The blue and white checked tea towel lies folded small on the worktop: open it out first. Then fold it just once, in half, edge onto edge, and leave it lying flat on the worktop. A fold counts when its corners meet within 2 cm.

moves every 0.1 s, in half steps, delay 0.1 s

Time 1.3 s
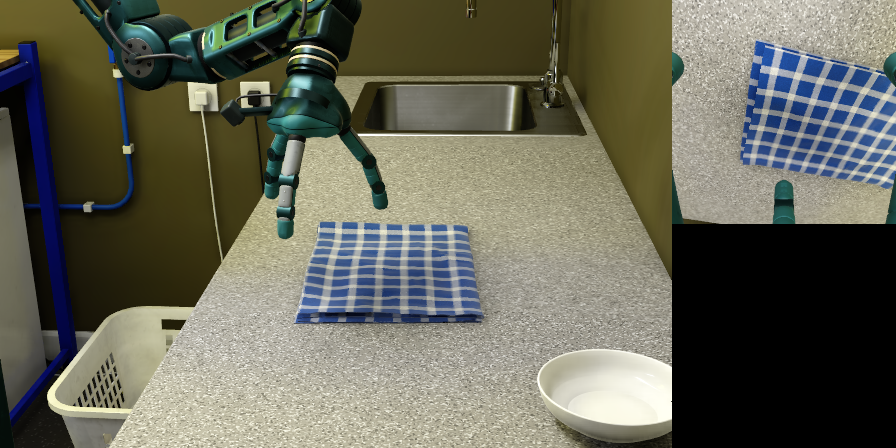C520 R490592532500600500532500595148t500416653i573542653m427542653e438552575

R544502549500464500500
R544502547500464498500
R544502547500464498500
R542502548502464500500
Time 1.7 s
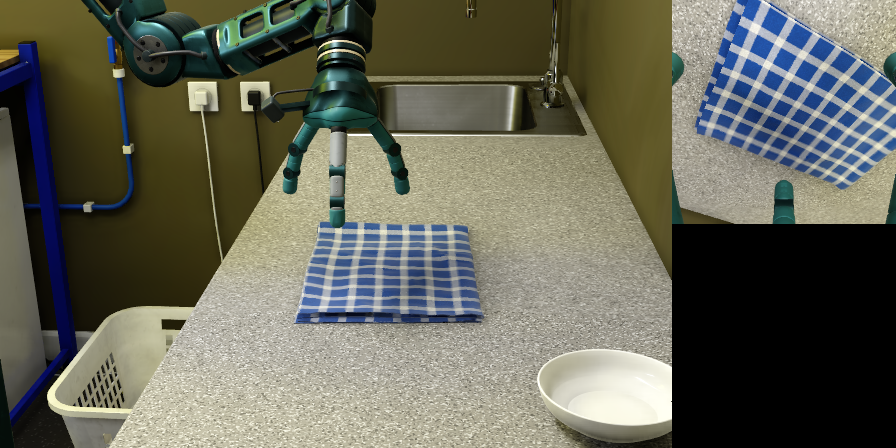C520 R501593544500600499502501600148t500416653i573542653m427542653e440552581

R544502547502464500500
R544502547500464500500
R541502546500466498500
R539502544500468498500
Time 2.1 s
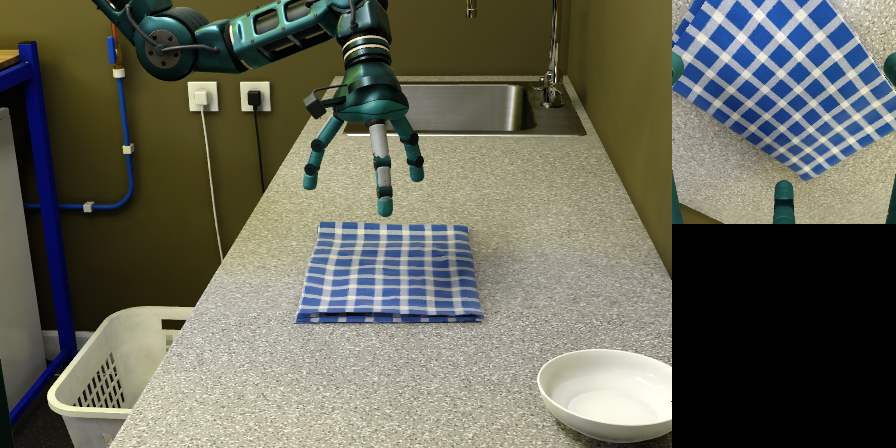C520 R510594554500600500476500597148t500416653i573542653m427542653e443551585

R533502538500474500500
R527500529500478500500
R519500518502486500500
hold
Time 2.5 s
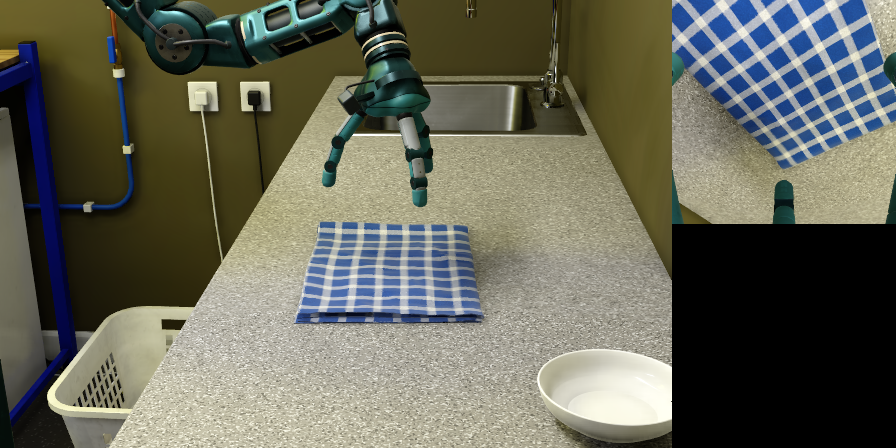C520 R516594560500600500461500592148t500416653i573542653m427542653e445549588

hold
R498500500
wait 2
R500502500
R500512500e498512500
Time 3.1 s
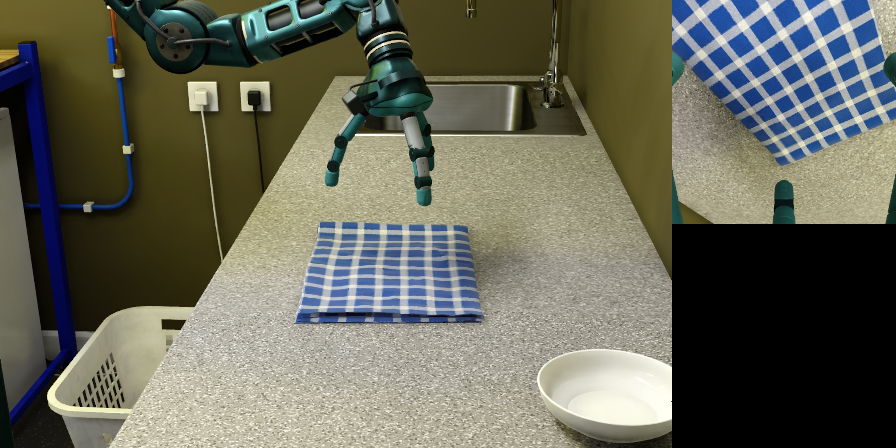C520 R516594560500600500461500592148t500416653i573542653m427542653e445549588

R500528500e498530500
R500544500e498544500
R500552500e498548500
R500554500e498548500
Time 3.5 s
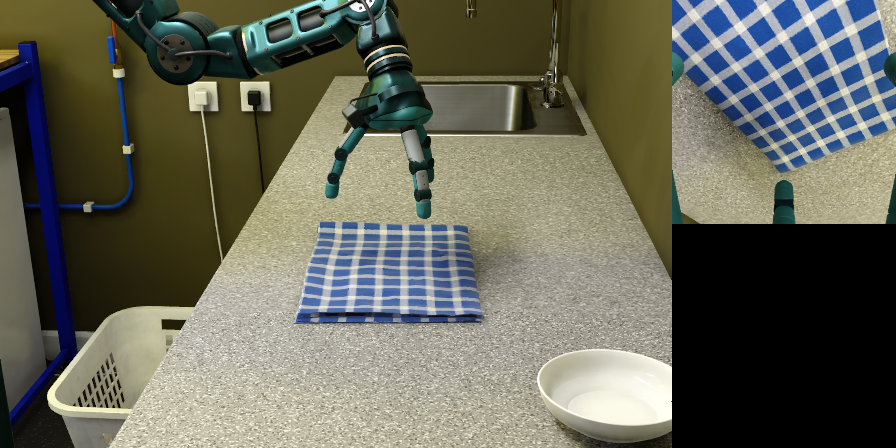C520 R516601560500600500461500592148t500416653i573542653m427542653e445557588

R500550500e498546500
R500540500e500544500
R500526500e500540500
R500510500
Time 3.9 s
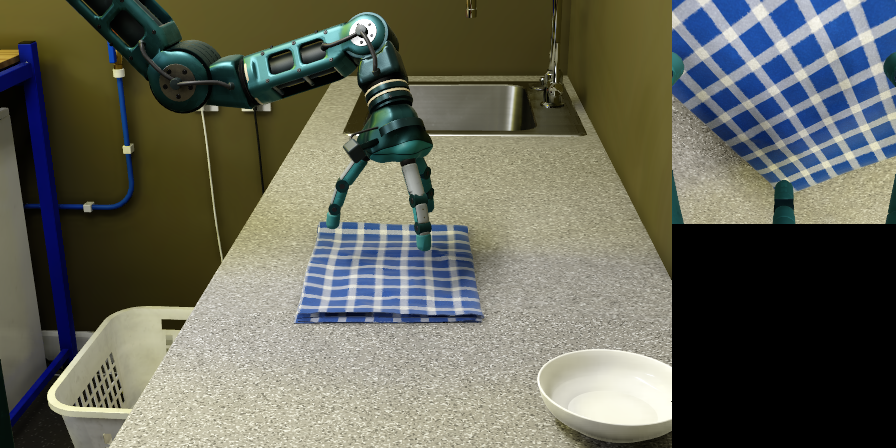C520 R516611560500600500461500592148t500416653i573542653m427542653e445566588

R500502500
hold
hold
hold
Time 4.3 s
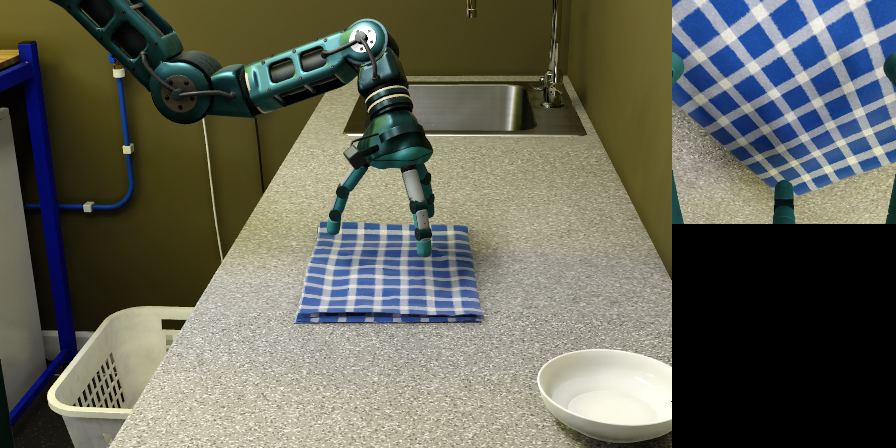C520 R516611560500600500461500592148t500416653i573542653m427542653e445567588

R498520500
R498538500
R496542501
R498532500
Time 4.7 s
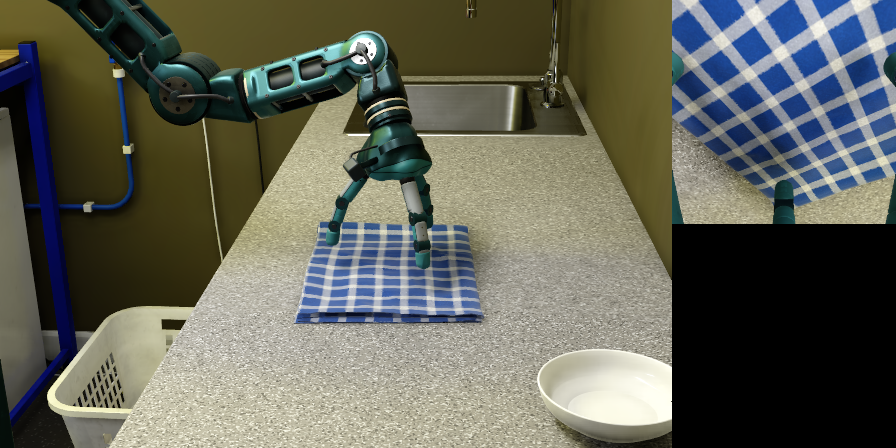C520 R515617560499600500461500592148t500416653i573542653m427542653e444568588

R498526500
R500526500
R500524500
R500520500
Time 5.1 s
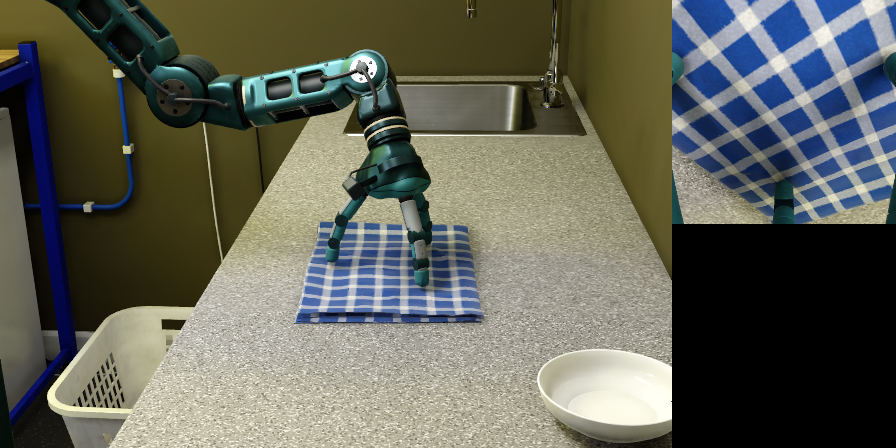C520 R515622561500600500461500592148t500416653i573542653m427542653e444568588

R500512500
hold
hold
R496504499
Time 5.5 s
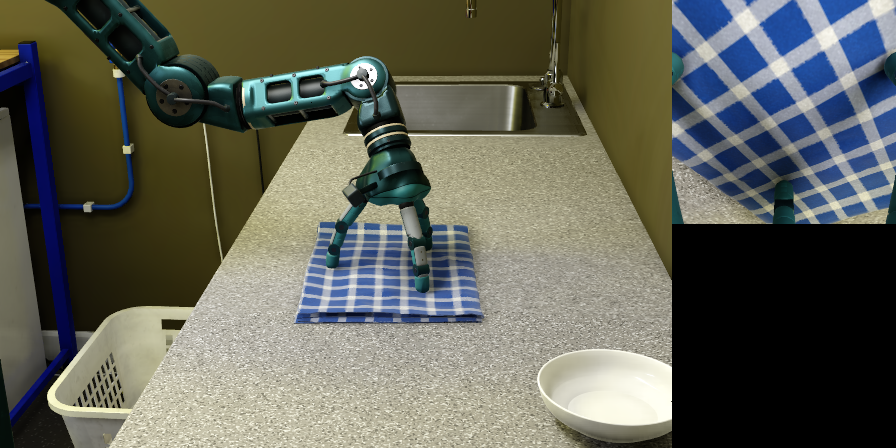C520 R515624560500600500461500592148t500416652i573542652m427542653e443568588

R482504492
R465504481
R448504471500502500500
R437504467
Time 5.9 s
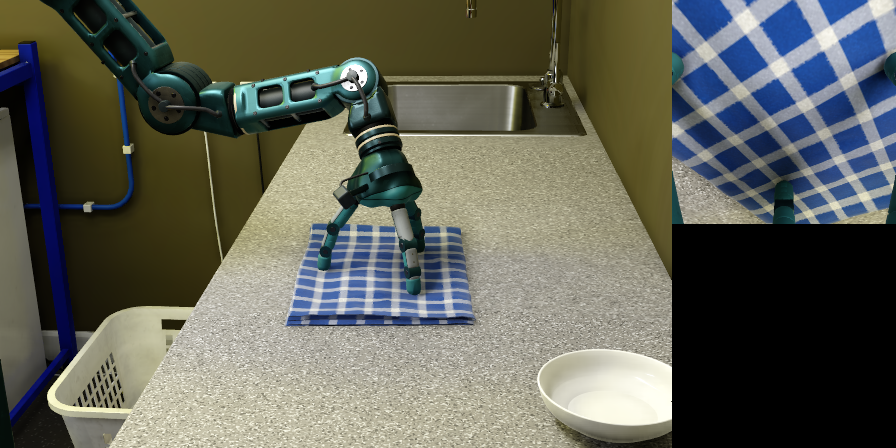C520 R511624558500600500461500592148t500416652i573542652m427542652e440571587

R433504466500504500500
R433506466
R434506464500504500500
R434506464
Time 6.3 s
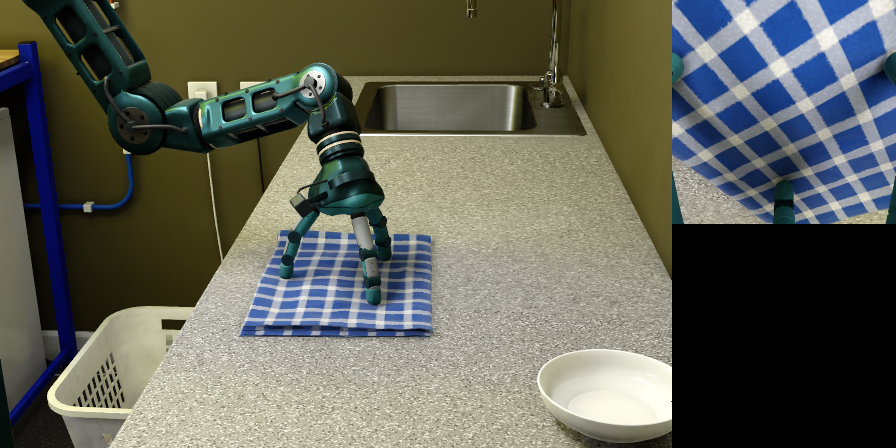C520 R498624551500600500463500593148t500416652i573542652m427542652e430577586

R435506466500502502500
R440506469500502502500
R449506475500502500500
R459506481500502500500
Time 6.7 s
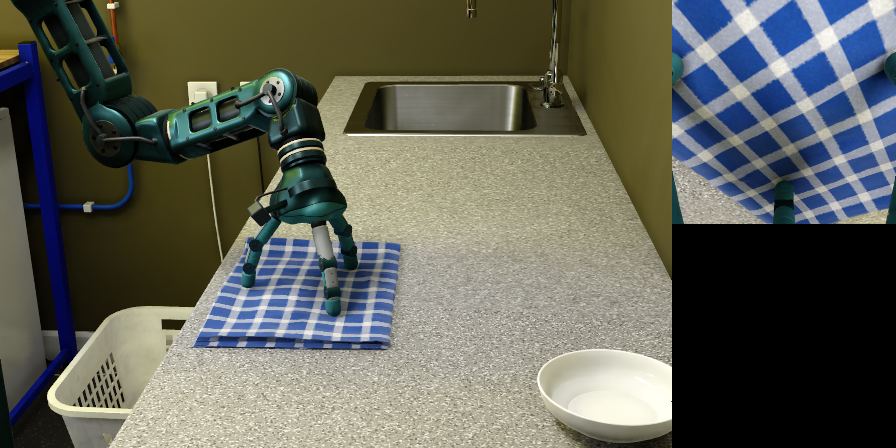C520 R485624544500600500465500594148t500416652i573542652m427542652e419582585

R475506489
hold
hold
R498506498
R498502498t500503500i498499500m503498500
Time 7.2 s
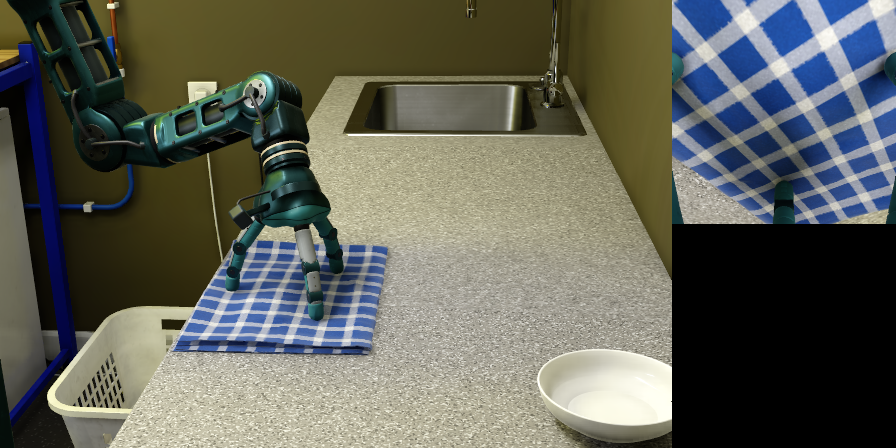C520 R482624542500600500466500594148t500416652i573542652m427542652e417583585

R498490498t500508500i493496500m508496500
R499476496t500512500i489494500m511494500
R506460488500498500500t500511500i490494500m510494500
R511452477500496500500t500508500i490494500m510494500
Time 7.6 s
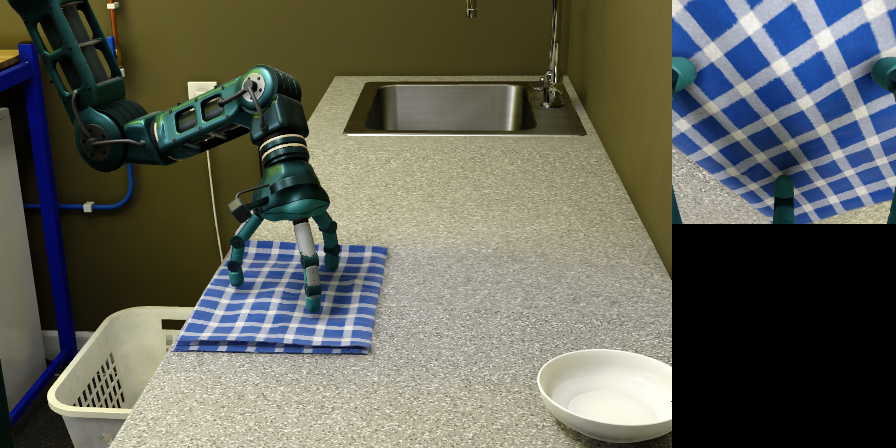C520 R482621541500600500465500594131t500426653i564537653m436537653e418583584

R524464451500490500500t500505500i490494500m510494500
R535480428500486500500t500504500i490494500m510494500
R540492415500484500500t500506500i490494500m510494500
R542496413500484500500t500507500i490494500m510494500
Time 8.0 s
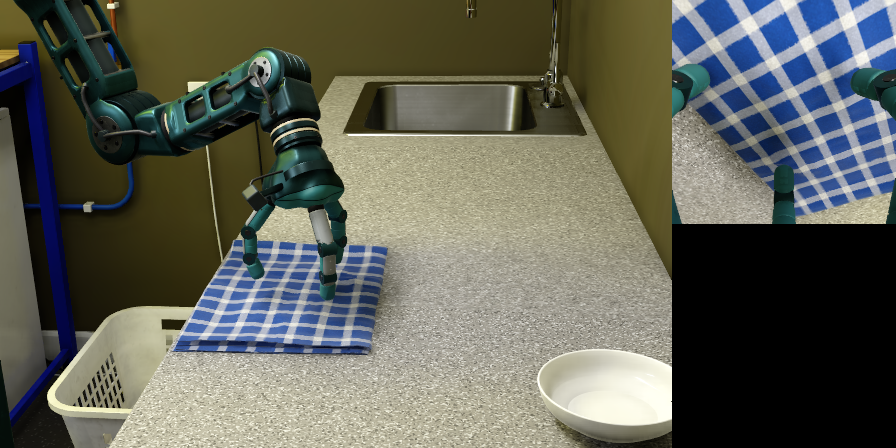C520 R487614530500600500458500591107t500434653i552530653m449530652e425579578

R539496419500484498500t500509500i490494500m510494500
R535496428500486498500t500509500i490494500m510494500
R527496440500488498500t500509500i490494500m510494500
R522498454498490498500t500508500i490494500m510494500
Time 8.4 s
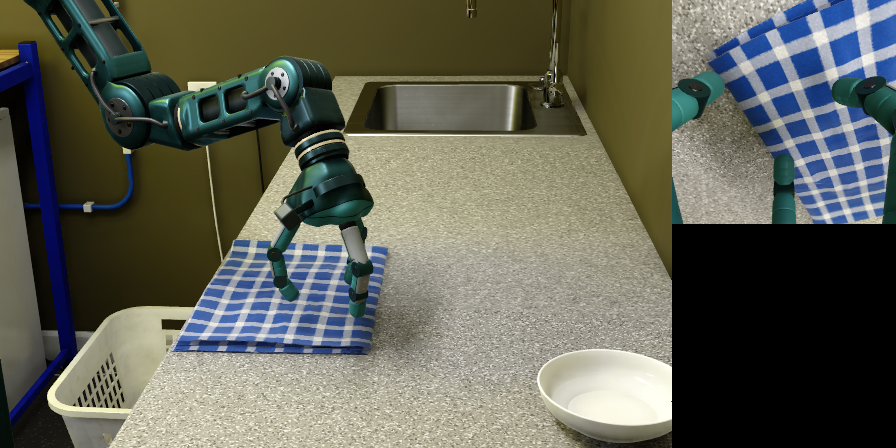C520 R495614514499600501449499586081t500445653i540523653m461523653e433570567

R512500473t500510500i489494500m511494500
Rt500512500i489494500m511494500
Rt500512500i495497500m505497500
R498498502500500500500t500513500i496497500m504498500
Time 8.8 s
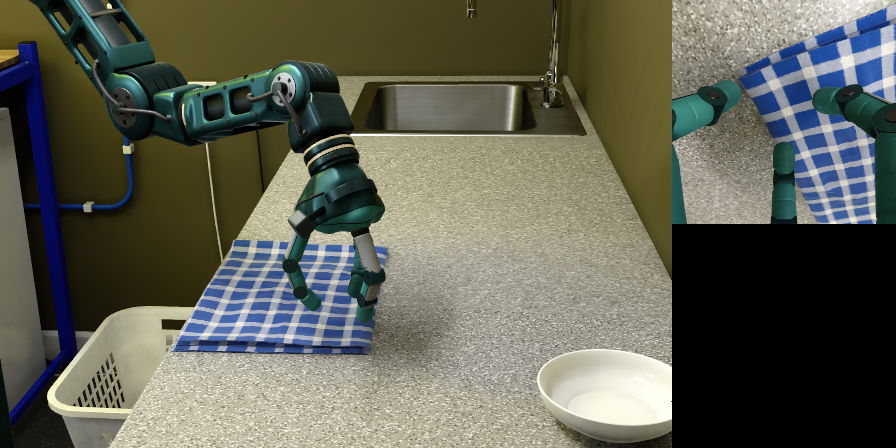C520 R497614509500600500446500584053t500458653i527516653m473515653e436566563

Ri499499500m501499500
Rt500508497i486492495m513492495
R500504500t500503500i499499500m501499500
R503520503t500504499i497498499m503498499
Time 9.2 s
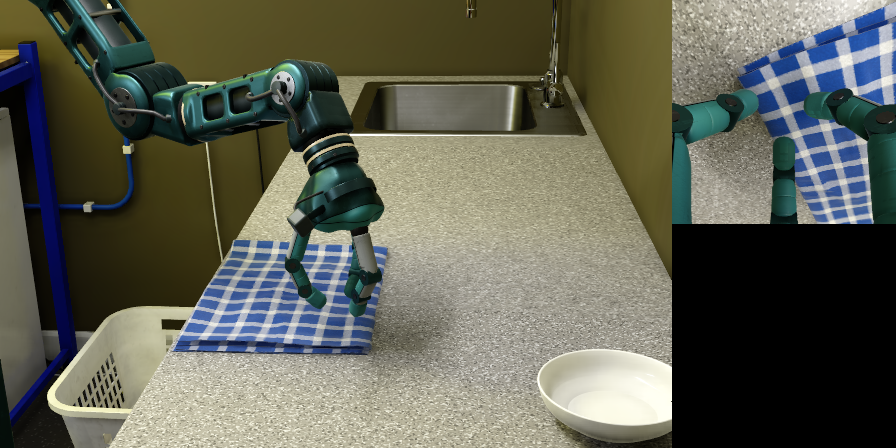C520 R497614509500600500446500584032t500471651i519511651m481511650e435566563

R506534507t500510497i492495496m508495496
R506538507t500501501i504502501m496502501
R505532505
R502528502
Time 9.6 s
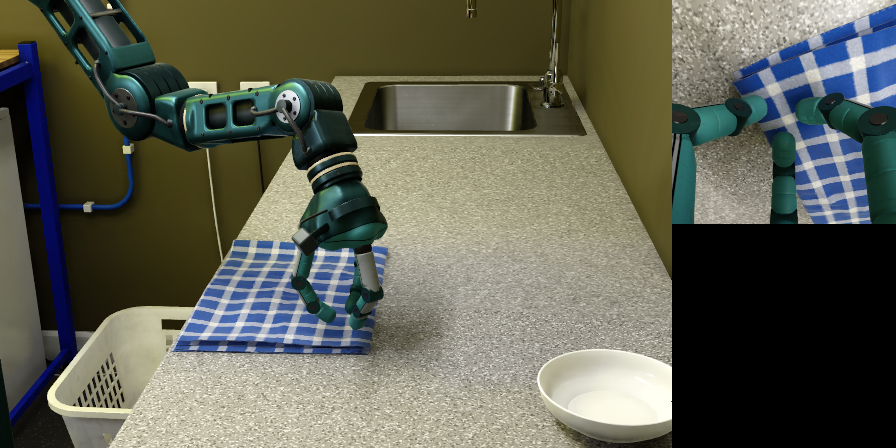C520 R498620510500600500446500584029t500475651i519511651m481511650e435566563

R500524500
R498516500
hold
hold
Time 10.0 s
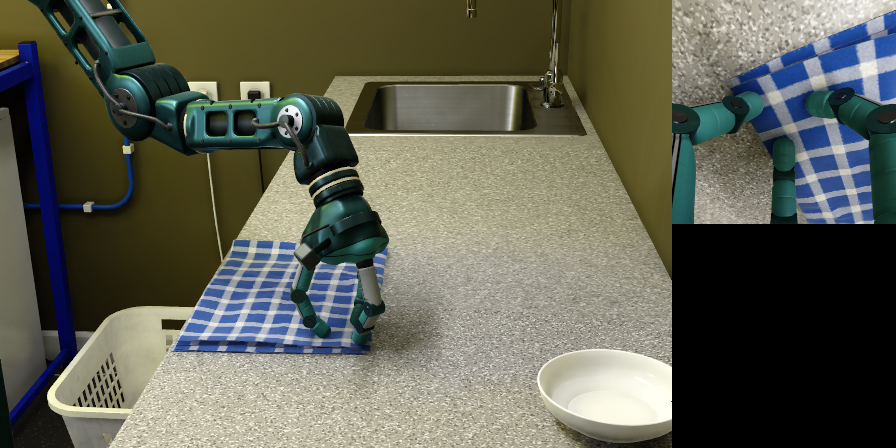C520 R499623510500600499446501584038t500473652i524514652m476514652e435567564

Rt500499500
Rt500503500i498499500m502499500
Rt500505500i496498500m504498500
R498506500
Rt500505500i496498500m504498500
Rt500505500i496498500m504498500
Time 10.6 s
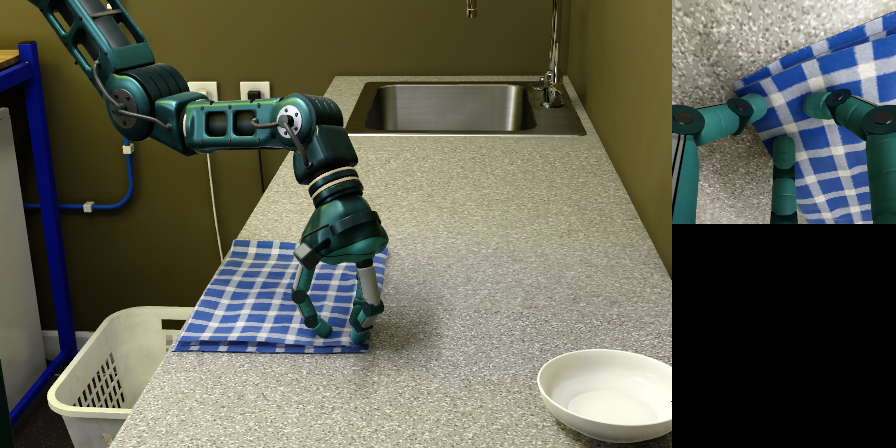C520 R499623510500600499446501584032t500477652i522512652m479512652e435567564

Ri496498500m504498500
Rt500505500i495497500m504498500
R498506502t500505500i495497500m505497500
Rt500505500i495497500
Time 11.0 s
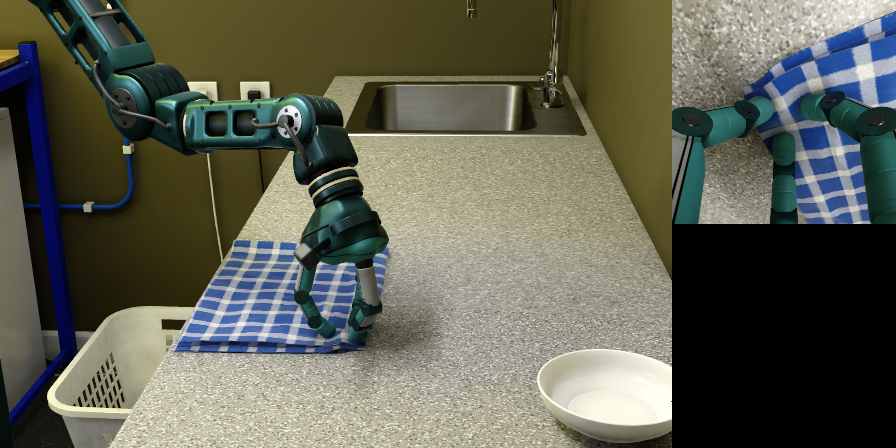C520 R499623510500600499446501584022t500483653i518510653m482510653e435567564

Rt500505500i495497500m505497500
Rt500505499i494497499m506497499
Rt500506499i494496499m506496499
Rt500506500i493496499m507496499
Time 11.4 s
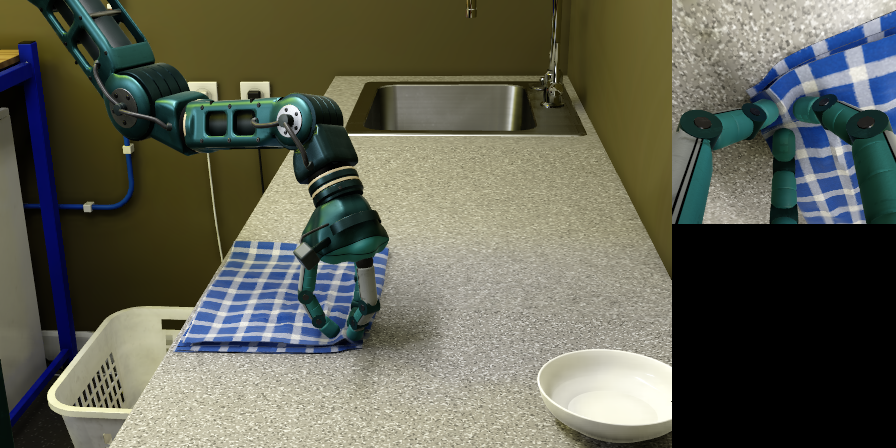C520 R499623510500600499446501584015t500487653i514508654m485509654e435567564

Ri498499499
Rt500500499m506497500
Rt500500499m507496499
Rm505497498
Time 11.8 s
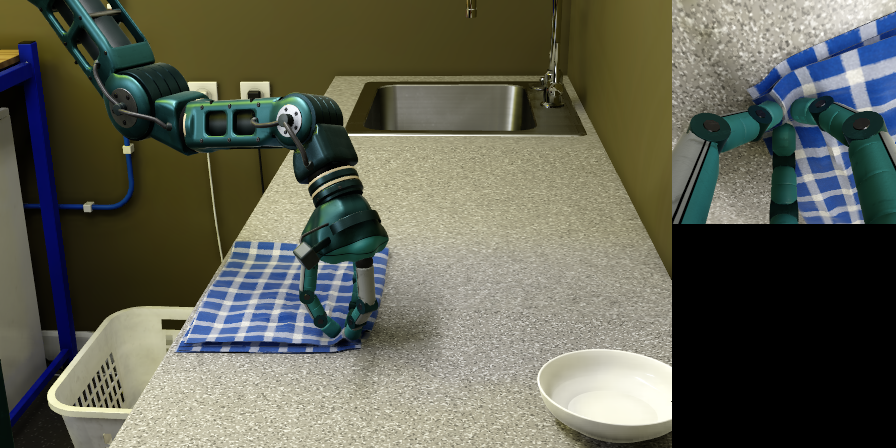C520 R499623510500600499446501584008t500489653i513507653m490506654e436567564

Rt500506498i493496497m507496496
Rt500510496i488493494m512493492
Rt500513493i485491491m515491489
Rt500512494m515491490
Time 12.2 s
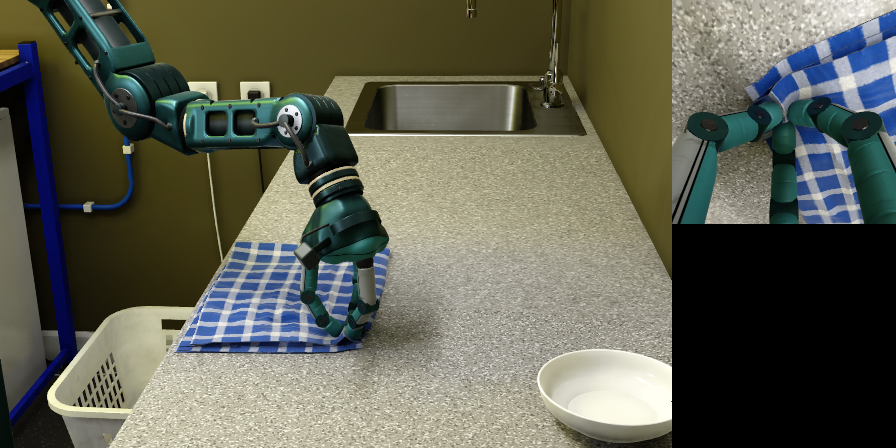C520 R499623510500600500446501584003t500491653i509505652m492505653e435567564

hold
Ri488493493
hold
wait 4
R498496511
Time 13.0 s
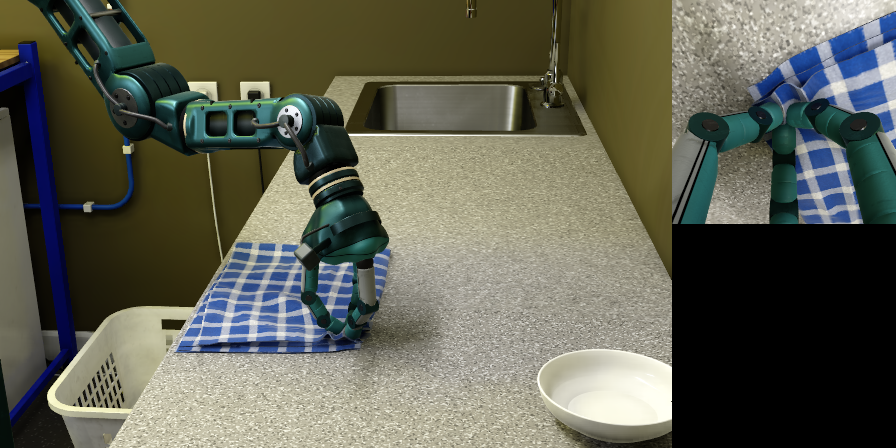C520 R499623510500600499446501584003t500491652i509505651m492505653e435567564

R501484520
R503470530
R504460534
R505454538
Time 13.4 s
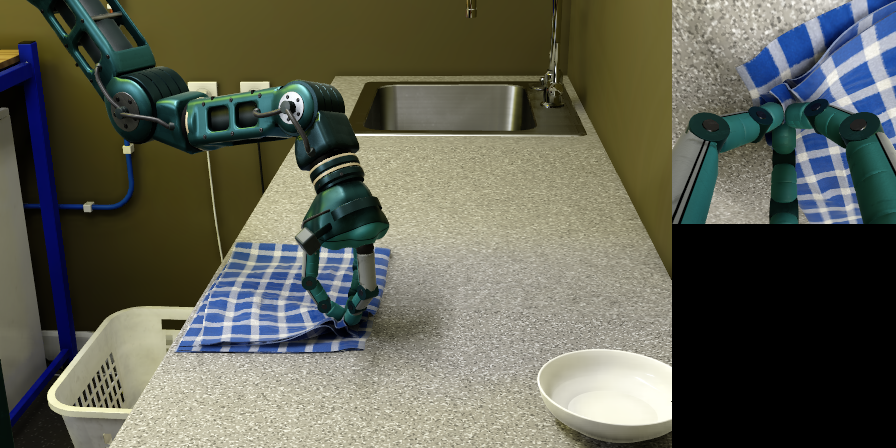C520 R499619514500600500446500584002t500491652i508505651m492505653e435568566

R504458536
R503474522
hold
hold
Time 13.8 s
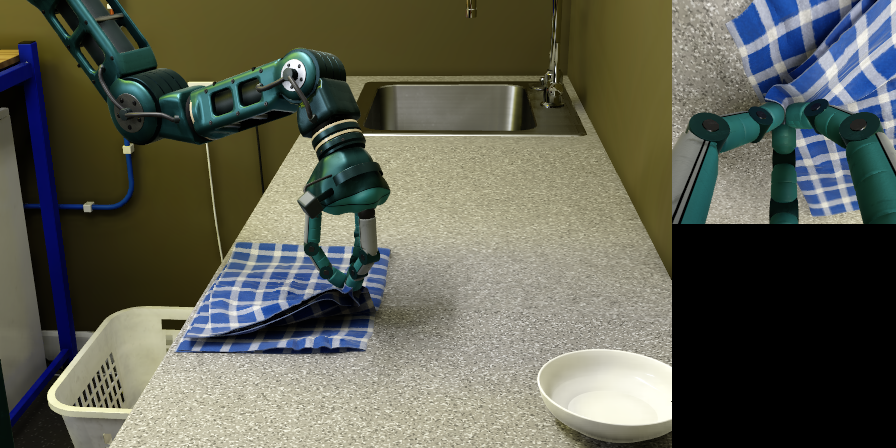C520 R500612520500600500446500584002t500491652i508505651m492505653e435569569

hold
hold
R503484522500498498500
R506466544500496498500
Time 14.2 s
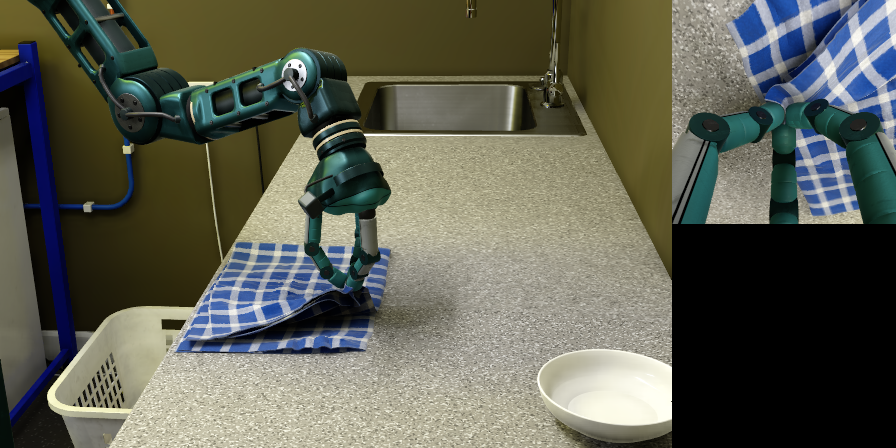C520 R500611521500600500445500584002t500491652i508505651m492505653e435570569

R508452562500494498500
R510444570500492498500
R511442575499492496500
R511442575499492496500
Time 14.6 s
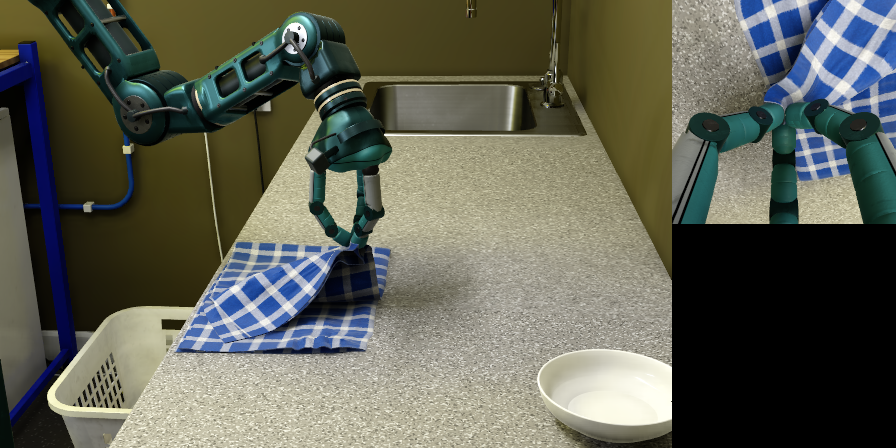C520 R502600535503600499441503581002t500491652i508505651m492505653e436571575

R511440575502492498500
R511440575502492498500
R511440575499492496500
R511442575499492496500
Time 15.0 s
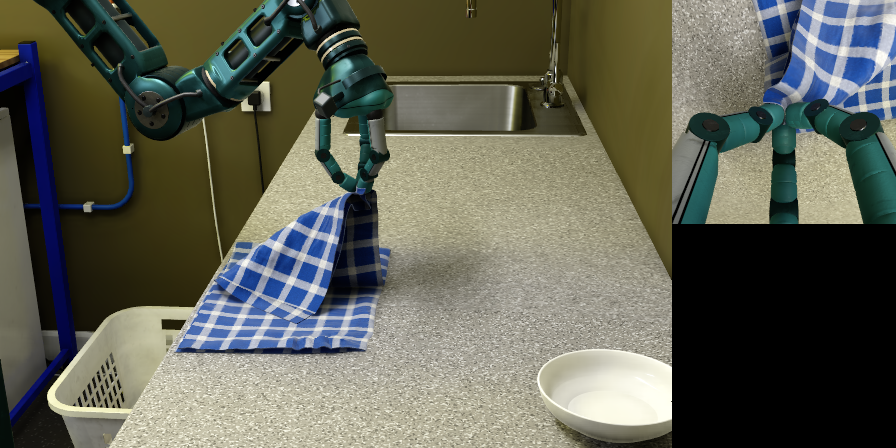C520 R504589549505600499437504578002t500491652i508505651m492505653e438571580

R511440575500492498500
R511440575500492498500
R511440575500492498500
R512446577502492498500
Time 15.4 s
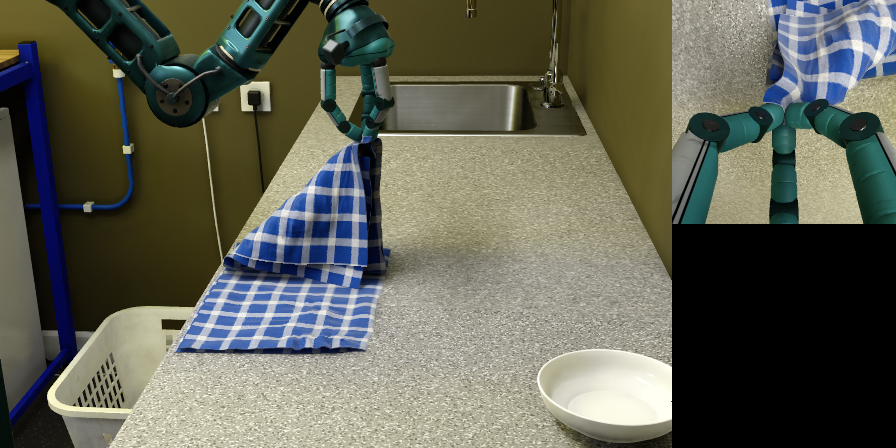C520 R507575567508600498432507573002t500491652i508505651m492505653e445567588

R512460581502492498500
R512480588500490498500
R509512586500490500500
R510540582500492502500
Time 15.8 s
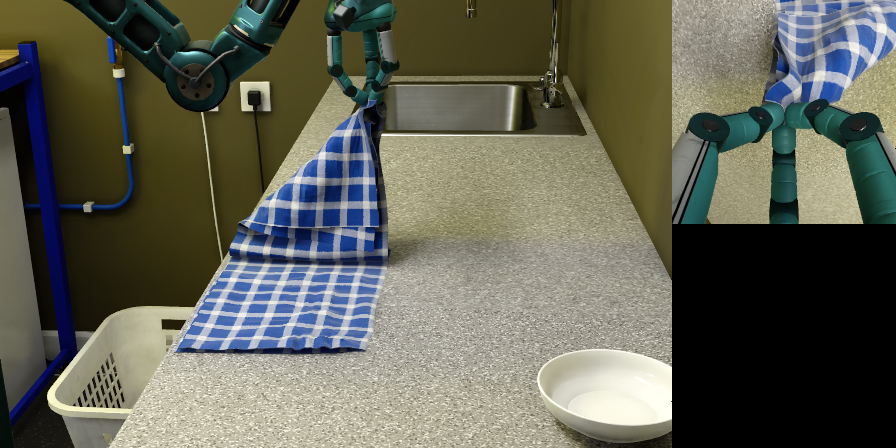C520 R509571585510600499428508569002t500491652i508505651m492505653e448565598

R510558578501494504500
R509562574501494504500
R506562572501494504500
R507562574500492502500
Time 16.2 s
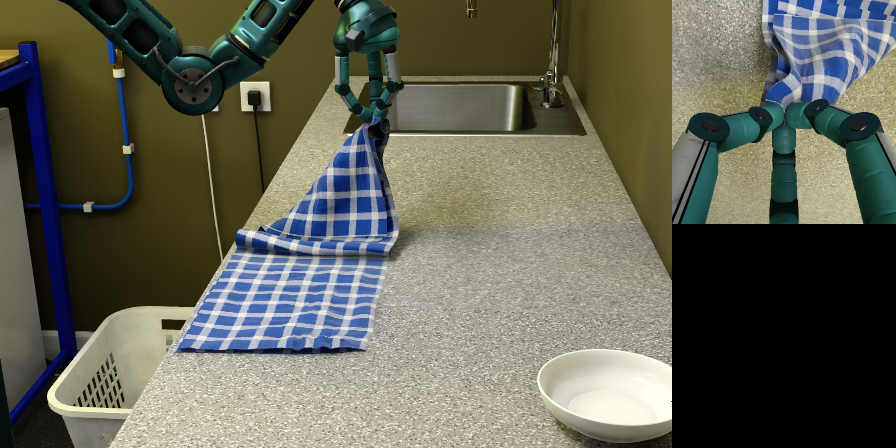C520 R511583601507600499425506566002t500491652i508505651m492505653e443569606

R507562574500492502500
R509562574500494502500
R509560574501494504500
R508562572501494504500
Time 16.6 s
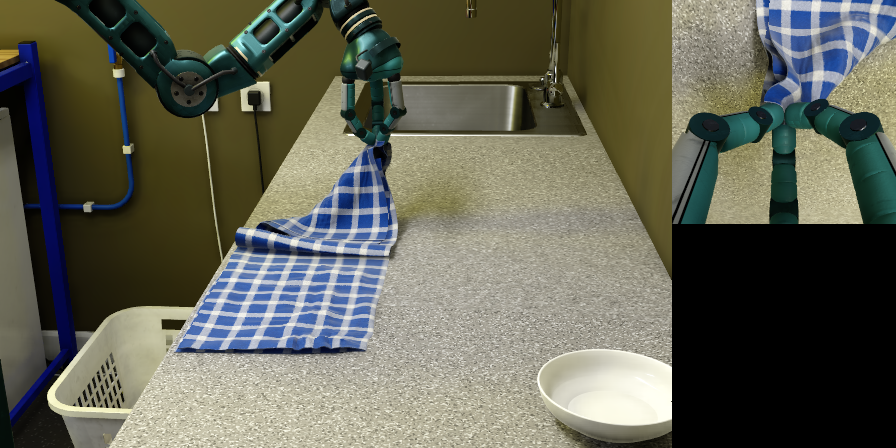C520 R512595615505600499422504562002t500491652i508505651m492505653e440570610

R508562572500492502500
R506560572500492502500
R507560574500494502500
R509560574502494502500
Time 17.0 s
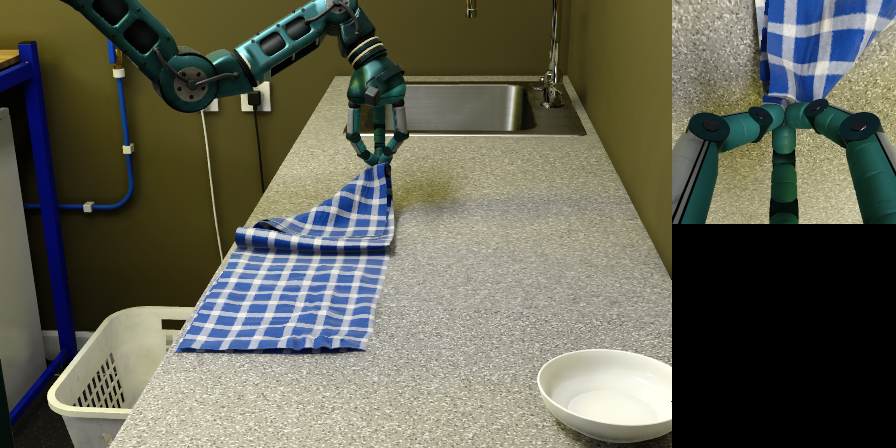C520 R514608630502600499418502558002t500491652i508505651m492505653e439570617

R508558570502494502500
R507554566500494502500
R507544556500494502500
R504534542
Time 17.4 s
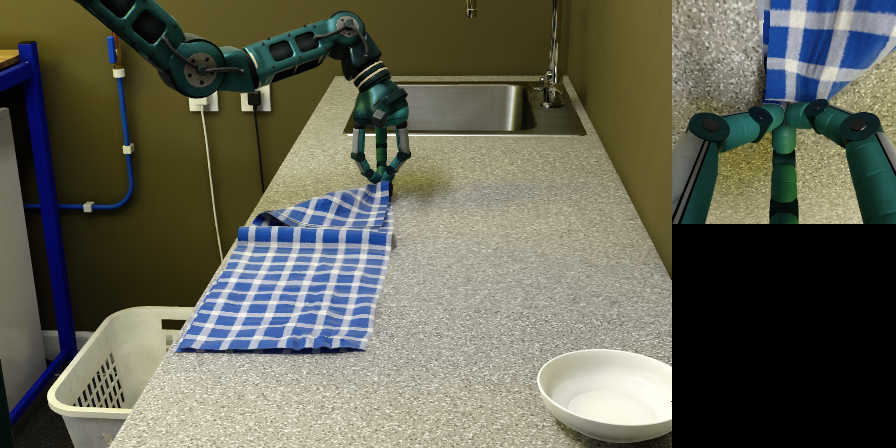C520 R515620644500600499416501554002t500491652i508505651m492505653e441566623

R501520522
hold
hold
hold
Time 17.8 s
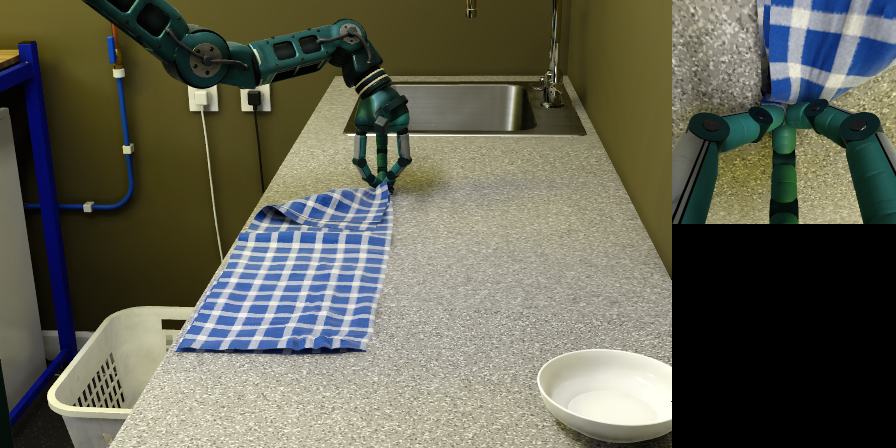C520 R515623649500600500416500553002t500491652i508505651m492505653e443563627

Ri489494494m514492491
Rt500504496i495497496m507496494
Rt500491499i507504500m494503498
R500504500t500482501i515509502m485508500
Rt500481502i516509503m484509501
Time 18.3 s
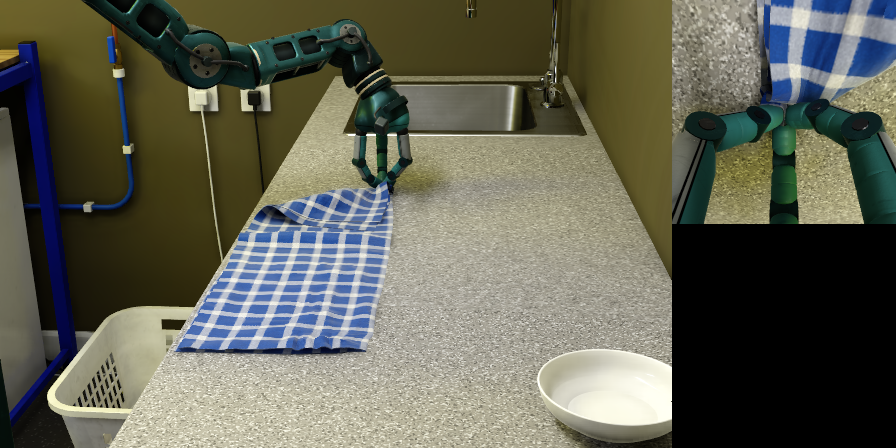C520 R515623649500600500415500553008t500487651i511506650m490506651e442563627

Rt500489501i514508502
Rt500497500i510506501
hold
hold
